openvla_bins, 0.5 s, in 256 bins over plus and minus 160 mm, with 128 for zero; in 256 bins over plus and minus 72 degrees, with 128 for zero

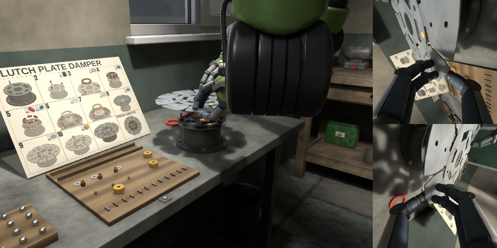R 64 -128 1012, -57 70 -43, -7 -56 -82, 2, tips 0 -15 145, 12 9 147, -12 -1 143. L 36 -45 768, -58 31 75, 9 94 -32, 3, tips 0 16 144, 12 -9 146, -12 1 143. Base. Camera 347, -1 -95 -32

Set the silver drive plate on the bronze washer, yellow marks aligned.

127 128 127 128 128 128 0 128 128 128 128 128 128 128 128 128 127 128 127 128 128 128 0 128 128 128 128 128 128 128 128 128 128 129 128
